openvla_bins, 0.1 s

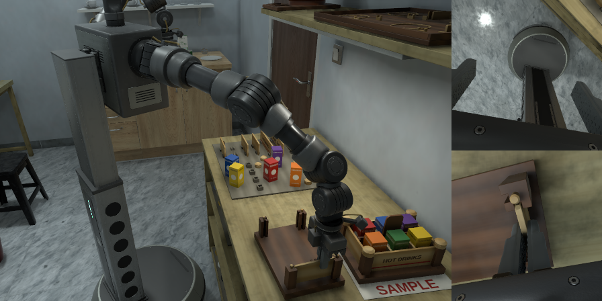R 261 301 899, 2 89 46, 25 44 -86, 5. L -261 -388 1539, 2 89 45, 61 35 -71, 110. Base. Camera 770, -2 -89 -46

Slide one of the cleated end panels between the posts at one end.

128 128 128 128 128 128 1 128 128 128 128 128 128 255 128 128 128
